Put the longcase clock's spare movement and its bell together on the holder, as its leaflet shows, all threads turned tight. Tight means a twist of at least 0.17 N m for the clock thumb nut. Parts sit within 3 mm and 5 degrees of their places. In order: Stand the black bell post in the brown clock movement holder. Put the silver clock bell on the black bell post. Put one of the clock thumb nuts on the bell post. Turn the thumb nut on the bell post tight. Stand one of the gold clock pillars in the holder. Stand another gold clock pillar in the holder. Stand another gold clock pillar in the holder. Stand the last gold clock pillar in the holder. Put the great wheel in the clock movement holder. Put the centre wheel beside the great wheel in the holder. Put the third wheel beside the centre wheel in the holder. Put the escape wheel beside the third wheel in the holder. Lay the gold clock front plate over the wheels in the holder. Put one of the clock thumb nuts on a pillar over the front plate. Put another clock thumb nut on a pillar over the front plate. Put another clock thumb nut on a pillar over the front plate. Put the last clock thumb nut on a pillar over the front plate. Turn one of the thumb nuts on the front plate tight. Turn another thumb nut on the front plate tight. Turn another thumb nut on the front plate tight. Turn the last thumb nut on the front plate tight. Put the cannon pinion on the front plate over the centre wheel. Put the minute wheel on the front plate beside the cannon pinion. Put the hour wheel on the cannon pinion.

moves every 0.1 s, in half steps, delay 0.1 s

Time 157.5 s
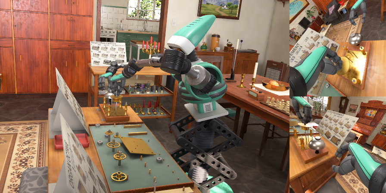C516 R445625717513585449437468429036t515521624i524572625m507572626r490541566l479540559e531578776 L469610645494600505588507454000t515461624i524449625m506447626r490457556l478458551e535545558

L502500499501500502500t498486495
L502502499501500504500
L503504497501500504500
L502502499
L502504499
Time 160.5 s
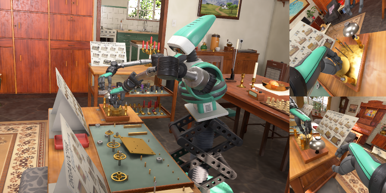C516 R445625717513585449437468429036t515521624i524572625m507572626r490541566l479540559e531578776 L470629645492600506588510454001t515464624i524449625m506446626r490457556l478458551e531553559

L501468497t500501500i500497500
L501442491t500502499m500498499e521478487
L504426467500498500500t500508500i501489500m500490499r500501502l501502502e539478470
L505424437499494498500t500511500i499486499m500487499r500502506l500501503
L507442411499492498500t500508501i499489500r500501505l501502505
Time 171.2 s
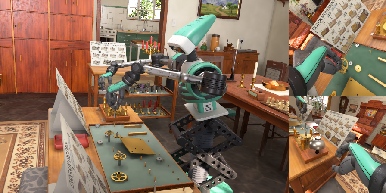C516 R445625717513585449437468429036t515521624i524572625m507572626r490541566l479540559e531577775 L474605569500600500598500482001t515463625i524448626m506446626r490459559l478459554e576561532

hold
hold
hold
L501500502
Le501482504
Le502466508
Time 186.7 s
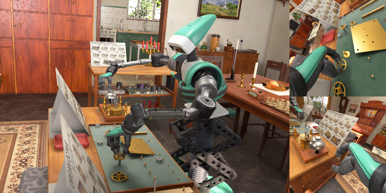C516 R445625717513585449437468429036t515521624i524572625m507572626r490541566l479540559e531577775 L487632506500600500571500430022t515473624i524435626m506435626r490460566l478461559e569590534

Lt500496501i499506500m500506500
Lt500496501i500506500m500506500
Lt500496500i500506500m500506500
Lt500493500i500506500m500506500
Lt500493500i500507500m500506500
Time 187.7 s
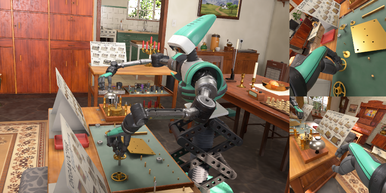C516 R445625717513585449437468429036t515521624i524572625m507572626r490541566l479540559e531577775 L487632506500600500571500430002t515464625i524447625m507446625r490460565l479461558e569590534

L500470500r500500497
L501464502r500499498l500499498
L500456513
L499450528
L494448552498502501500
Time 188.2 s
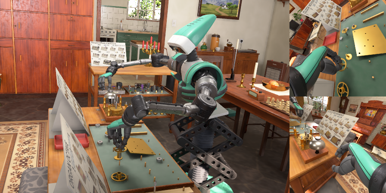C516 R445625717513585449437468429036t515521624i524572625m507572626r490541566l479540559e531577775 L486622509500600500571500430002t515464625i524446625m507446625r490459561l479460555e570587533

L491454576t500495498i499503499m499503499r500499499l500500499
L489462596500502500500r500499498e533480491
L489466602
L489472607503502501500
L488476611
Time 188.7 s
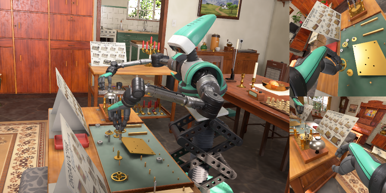C516 R445625717513585449437468429036t515521624i524572625m507572626r490541566l479540559e531577775 L484612533500600499570500428002t515463624i524446625m506446625r490458560l478460554e577583532

L488480611502502499500
L488482609
L488484609500502500500t499496499
L488484611501502502500
L488484611503502501500
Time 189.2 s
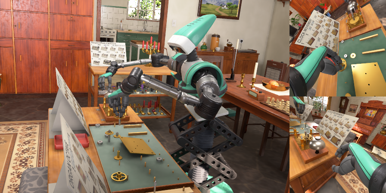C516 R445625717513585450437468429036t515521624i524572625m507572626r490541566l479540559e531577775 L480608561500600499569499427002t515464624i524446625m506446625r490458560l478460554e573586532

L488482611503502501500i500502500r500500501e456518512
L488484609e449520517
L488484611500502500500e442518521
L488484611
L488482611500502500500
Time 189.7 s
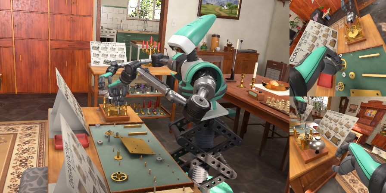C516 R445625717513585450437468429036t515521624i524572625m507572626r490541566l479540559e531577775 L477604587500600499567499426002t515464624i524447626m506446625r490458560l478460554e562590536

L488484611
L490484611503504501500
L490484611
L490484611
L488484611500502500500
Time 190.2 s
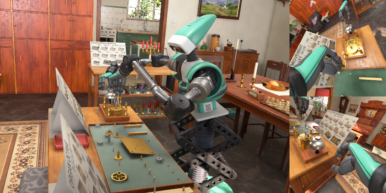C516 R445625717513585450437468429036t515521624i524572625m507572626r490541566l479540559e531577775 L474601616500600500566500425002t515464624i524447626m506446625r490458560l478460554e544594546

L488486611
L488488611500502500500
L490490611t500495499i499503499
L489494609501502502500r500500499e448486567
L490500604e457486567
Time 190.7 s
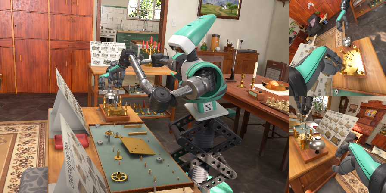C516 R445625717513585450437468429036t515521624i524572625m507572626r490541566l479540559e531577775 L471598645501600499565499424002t515464624i524447626m506446625r490458560l478460554e526592564

L491508587503502501500
L493514568
L497522541
L498524520
L499516504t500496499i499502499
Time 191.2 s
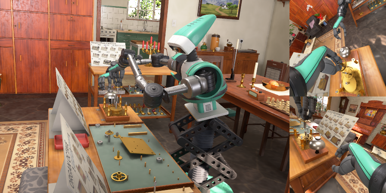C516 R445625717513585449437468429036t515521624i524572625m507572626r490541566l479540559e531577775 L469601663500600500564500423002t514464624i524447626m506446625r490458560l478460554e518591577

L500506500
hold
Li500502499r500500501
hold
hold
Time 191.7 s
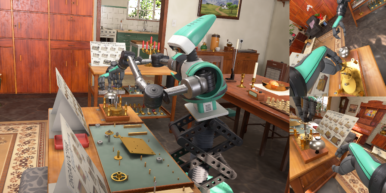C516 R445625717513585449437468429036t515521624i524572625m507572626r490541566l479540559e531577775 L468603663500600500564500423002t514464625i524447625m506446625r490459560l478460554e518592577

L501502502501500502500
L503506501501500504500
L503506501501500504500
hold
hold
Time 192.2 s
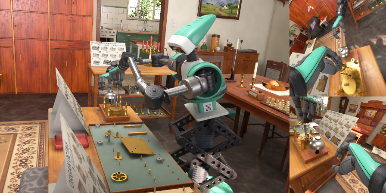C516 R445625717513585449437468429036t515521624i524572625m507572626r490541566l479540559e531577775 L469604664498600501564502423002t514464625i524447625m506446625r490459561l478460554e519593577

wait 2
L500498500498500501500
L501500502496500501500
L501502502496500501500
L500504500
L499504498
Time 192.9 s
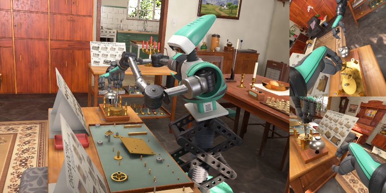C516 R445625717513585449437468429036t515521624i524572625m507572626r490541566l479540559e531577775 L468604664497600499564501423002t514464625i524447625m506446625r490459561l478460554e519593577

L500506500
L502506499
L502506499
L500504500
L500504500
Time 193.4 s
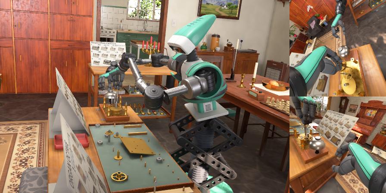C516 R445625717513585449437468429036t515521624i524572625m507572626r490541566l479540559e531577775 L468606664497600499564501423002t514464625i524447625m506446625r490459561l478460554e519593577

hold
hold
hold
L501516502
L501534502499500503500
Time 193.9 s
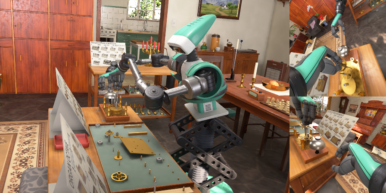C516 R445625717513585449437468429036t515521624i524572625m507572626r490541566l479540559e531577775 L468608664497600499564501423002t514464625i524447625m506446625r490459561l478460554e519594577

L502544499
L501544497
L500544500
L500544500
L500544500
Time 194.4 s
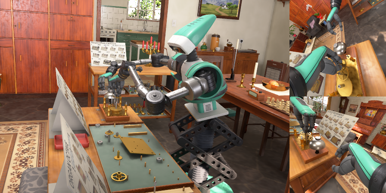C516 R445625717513585449437468429036t515521624i524572625m507572626r490541566l479540559e531577775 L468618664497600498564501423002t514464625i524447625m506447625r490459561l478460554e521599576

L500542500t501494499l501500501
L500530500
L500518500
hold
hold
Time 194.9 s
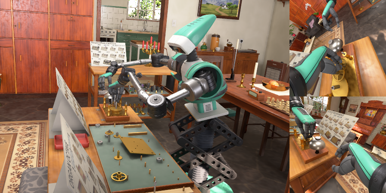C516 R445625717513585449437468429036t515521624i524572625m507572626r490541566l479540559e531577775 L468626664496600498564501423002t515464625i524447625m506447625r490458561l479460555e524603575

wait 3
Lt500497499i500501500m500501500
Lt500501500i500501500m500501500
L500498500i500499500m500499500
L500492500t500501500i500498500m500498500
L499470498t500502500i500497500m500497500e493480498
L500444494t500503500i500497500m500497500
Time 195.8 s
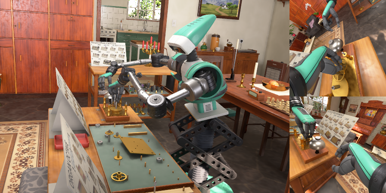C516 R445625717513585449437468429036t515521624i524572625m507572626r490541566l479540559e531577775 L468625664497600498564501423006t515466625i524445626m506445626r490458561l479460555e523603575

L502420474500506500500t500507500i500491500m500491500r500500502l500500502
L503414453499512498500t500508500i500488500m500489500l500501502
L500430422499516498500t500506499m500491500l500501503
L499454401501520497500r499500502
L501476388501524497500l500500502
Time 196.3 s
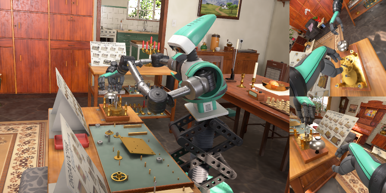C516 R445625717513585449437468430036t515521624i524572625m507572626r490541566l479540559e531577775 L468607652497600499557501418026t515474625i524433626m506433626r490459563l479461558e523595570

L502492386499526498500r500500502
L500504384499526498500l500500501
L500512384499524498500i499500500r500501501
L500516384499524498500r500501501
L502518384499524498500e541496459
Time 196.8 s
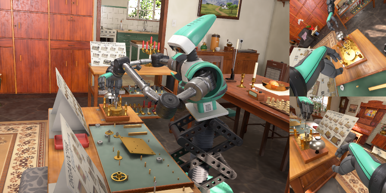C516 R445625717513585449437468430036t515521624i524572625m507572626r490541566l479540559e531577775 L469606623497600500537501407028t515475624i524432626m506432626r490459565l478461559e534596555

L500520386499526498500e537494465
L500520386499526498500
L501520388499524498500
L501520388499524498500
L501522388497524499500
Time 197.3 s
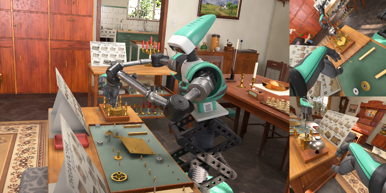C516 R445625717513585449437468429036t515521624i524572625m507572626r490541566l479540559e531577775 L469611593498600501516501401028t515475624i523432626m506432626r490460566l478461559e543595547

L502524390497524499500
L500526392497524499500
L500528399499524498500
L501532413499520498500
L501532432497514499500
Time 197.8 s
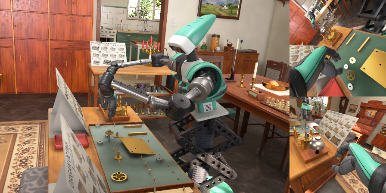C516 R445625717513585449437468429036t515521624i524572625m507572626r490541566l479540559e531577775 L470618565499600502495502400028t515475624i523432626m506432626r490460566l478461559e544593545

L500532460496508499500
L499528484497504499500
L501518496
L500506500
hold
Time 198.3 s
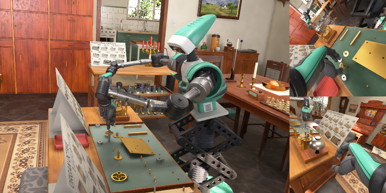C516 R445625717513585449437468429036t515521624i524572625m507572626r490541566l479540559e531577775 L470625558500600501489501401028t515475624i523432626m506432626r490460566l478461559e542593547

L501500502
hold
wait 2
L500510500
L501522502498500501500e505502496
L501524502
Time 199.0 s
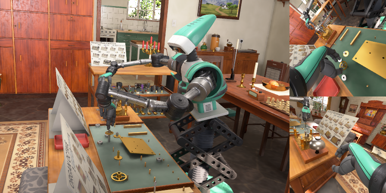C516 R445625717513585449437468429036t515521624i524572625m507572626r490541566l479540559e531577775 L470625558500600500489500401028t515475624i523432626m506432626r490460566l478461559e543593547

L500518500
L500516500
L500514500
hold
L502502499
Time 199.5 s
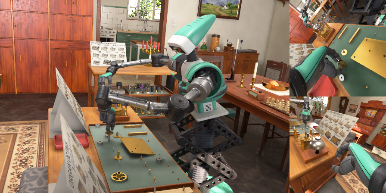C516 R445625717513585449437468429036t515521624i524572625m507572626r490541566l479540559e531577775 L470631558500600499489499401028t515475624i523432626m506432626r490460566l478461559e543595546

hold
hold
Lt500498500i500503500m500503500
L500500500t500495500i500505500m500505500
Li500506500m500505500
Lt500496500i500506500m500501500
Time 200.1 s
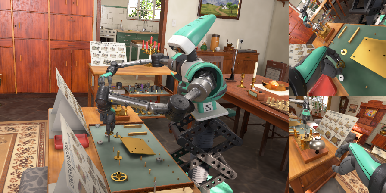C516 R445625717513585449437468429036t515521624i524572625m507572626r490541566l479540559e531577775 L470631558500600499489499401021t515472624i523435626m506435626r490460566l478461559e544595546

Lt500496500i500506499
Li500506499
Lt500496500i500501499
Lt500498500i500501500
Lt500497499i499503499m500503499
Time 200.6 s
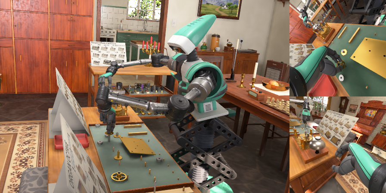C516 R445625717513585449437468429036t515521624i524572625m507572626r490541566l479540559e531577775 L470631558500600499489499401015t515467624i524439625m506436626r490460566l478461559e544595546

Lt501493498i499505499m500505498r500500497l501500497
L500500500
L500492500r500500497
L499482498r500500497l501500498
L499470498t500496499i499504499m500504499l500500498
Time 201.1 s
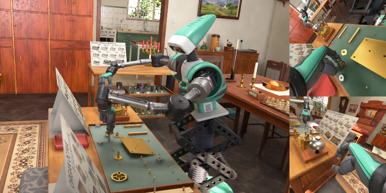C516 R445625717513585449437468429036t515521624i524572625m507572626r490541566l479540559e531577775 L470629558500600500489500401014t515467624i524440626m506436626r490460562l479461556e543594546

L501464502r500500497l500500498
L500458513r500499498l500499498
L498454526
L495454550t500497499i500502499m500502499l500499499
L495454573t500497499i500502499m500502499r499499499
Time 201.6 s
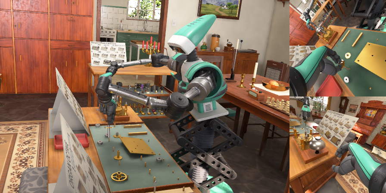C516 R445625717513585449437468429036t515521624i524572625m507572626r490541566l479540559e531577775 L469620562500600499489499401006t515463623i523443625m506440625r490459559l479460553e542592546

L494458590t499499501i501503501m500503501r500501507l500501506
L493460599i501501501r500501507e480496515
L492464604t500500502i500503501m500503501
L492466604t500497501i500504500m500505500
L492472597t500495500m500505500
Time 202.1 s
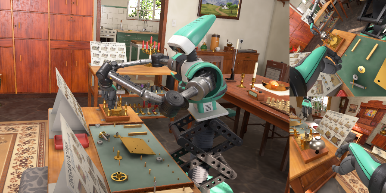C516 R445625717513585449437468429036t515521624i524572625m507572626r490541566l479540559e531577775 L467610586500600499489499401002t515462625i524447626m506443626r490460566l479461559e537591550

L496482558m500505500
Lt501494498i499503499m500502499
Lt501491497i499505498m500503498r500500497l500500497
Lt501494498i499503499m500501499l501500497
L500498500t501496499r500500497
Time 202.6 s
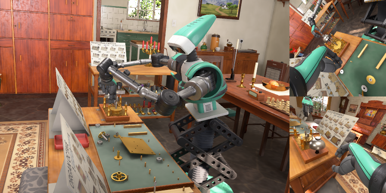C516 R445625717513585449437468429036t515521624i524572625m507572626r490541566l479540559e531577775 L466607596500600499489499401000t515457624i524450625m506448625r490460564l478461558e533591554

L501498502r500500497l500499498
Lr500499498
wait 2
Lt501497499i500501500m500501499
Lt500508502i502488503m499506493
Lt500522504i500471504m499513477r500500501
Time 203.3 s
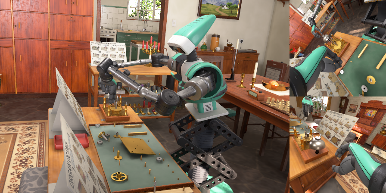C516 R445625717513585449437468429036t515521624i524572625m507572626r490541566l479540559e531577775 L466607596500600499489499401000t515457624i524448626m506448625r490459561l478460555e533592554

Lt498537502i495459500m500511462r500500502l500500502
Lt500541498i491461496m501501460r500502503
Lt501529496r500501503
Lt501520496i495484496l500500502
Lr500500502
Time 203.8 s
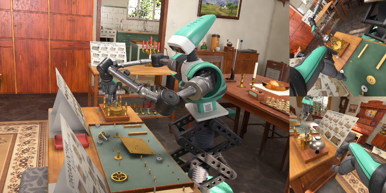C516 R445625717513585449437468429036t515521624i524572625m507572626r490541566l479540559e531577775 L466607596500600499489499401062t515505625i517399625m506457576r490460564l478460557e533592554

hold
Lr500500501l501501501
L499500498500496500500t500495501i500505501
L498504494499486503500t500489501i500511501
L499506490499476504500t500484501i500512501
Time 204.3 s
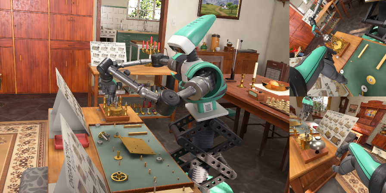C516 R445625717513585449437468429036t515521624i524572625m507572626r490541566l479540559e531577775 L466607596500600499491499400065t515509624i515400626m506457575r490460566l479461559e533592554

L499508485500468506500t500487500i500508499
L497508484500464506500t500488500i500509499
L497508484500462506500t500487500i500510500
L497510484500460506500t500487500i500512500
L497510484500460506500t500489500i500512500
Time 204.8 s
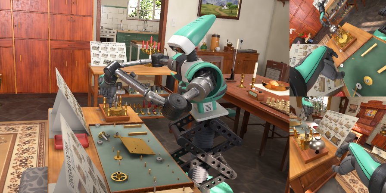C516 R445625717513585449437468429036t515521624i524572625m507572626r490541566l479540559e531577775 L465610592495600498525499403031t515485624i515420626m506457575r490460566l479461559e543594547

L497510484498462507500t500491500i500512500
L497510484498462507500t500492500i500510500
L498510486497462505500t500498500i500505500
L498510486497462505500t500497500i500504500
L496508487496462506500t500499499i500503499m500500499
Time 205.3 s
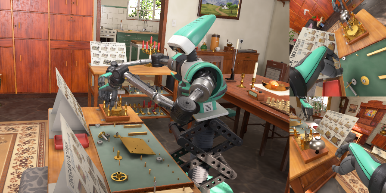C516 R445625717513585449437468429036t515521624i524572625m507572626r490541566l479540559e531577775 L464612589492599494554499416016t515475624i515432626m506457575r490460566l479461559e550595542

L497510484496460506500t500494499i500507499m500500498r500499498l500500499e526490483
L498510486496460506500t500501500i499500500m500499500r500499500l500500501
L496510487496462506500t500497500i500503500m500499500r499500500l500500499
L496508487496462506500t500500501i500498500m500500501r500500501l500500501
L495510485495462504500i500498500
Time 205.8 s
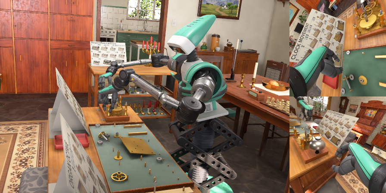C516 R445625717513585449437468429036t515521624i524572625m507572626r490541566l479540559e531577776 L463615585490599487580500440011t515472624i515437625m506456574r490460566l479461559e556594539

L497512484495460504500
L496512487494460502500
L496510487492462502500
L494508487492462502500
L496510487494462502500
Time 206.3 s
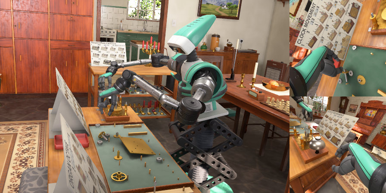C516 R445625717513585449437468429036t515521624i524572625m507572626r490541566l479540559e531577776 L462618580494598479596500471011t515472625i515434625m506457574r490460566l479461560e556594539

L496510487494462502500
L496512487494460500500
L493512485492460501500
L493512485492462501500
L496512487494462500500
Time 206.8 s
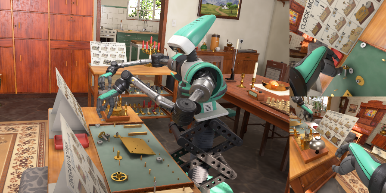C516 R445625717513585449437468429036t515521624i524572625m507572626r490541566l479540559e531577776 L460621576503596472600500509011t515472625i515434625m506457574r490460566l479461560e550597543

L495512485493462498500
L495514485493462498500
L493514485493460498500
L494514487493460498500e468500525
L494514487492462496500
